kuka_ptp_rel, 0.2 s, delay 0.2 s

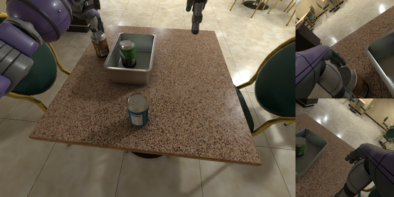R joints 136 32 -73 105 68 -98 69, 558 -60 285, 0 0 -100, 100 0 0, 96, tips 15 -12 123, 21 106 124, 4 106 125, -13 107 122. L joints 109 29 -51 48 48 -66 17, 760 294 105, 0 0 -100, -100 -9 0, 79, tips 15 -1 125, 21 -94 126, 4 -96 126, -13 -95 122. Torso joints 275. Camera 198 8 427, 59 7 -80, 11 -99 0

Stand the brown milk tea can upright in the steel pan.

L: PTP_REL {A1 0.00, A2 -0.06, A3 0.00, A4 -0.11, A5 -0.01, A6 0.06, A7 -0.03}
L: GRIP(78.2)
L: SET_thumb({thumb_x 0.0, thumb_y 10.3, thumb_z -0.5})
L: SET_index({index_x 0.5, index_y -5.1, index_z -0.1})
L: SET_middle({middle_x 0.0, middle_y -1.1, middle_z 0.8})
